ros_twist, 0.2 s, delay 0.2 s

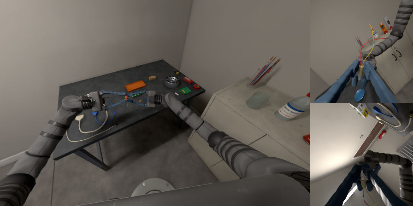R 548 92 208, 5 99 16, -72 15 -68, 7. L 512 99 246, 11 -99 0, -70 -7 -71, 12. Camera 99 -10 626, 68 -8 -73, -12 -99 0

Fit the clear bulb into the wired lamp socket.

right_twist: {linear: {x: -0.019, y: -0.001, z: 0.016}, angular: {x: 0.00, y: 0.00, z: 0.00}}
right_gripper: {position: 0.000}
left_twist: {linear: {x: 0.009, y: 0.001, z: -0.008}, angular: {x: 0.00, y: 0.00, z: 0.00}}
left_gripper: {position: 0.000}
